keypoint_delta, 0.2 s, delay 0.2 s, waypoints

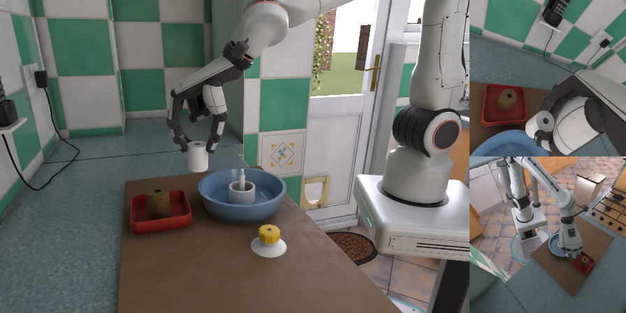R -82 220 661, -2 100 -1, -95 -2 30, 35, tips 21 38 176, 34 94 178, 9 93 177, -15 61 79, -31 59 72. Base. Camera 375, 0 36 93, 100 0 0

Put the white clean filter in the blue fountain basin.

R581479486491500504519502495t503529491i497483495m500487495r500500500l501500501 B500501500
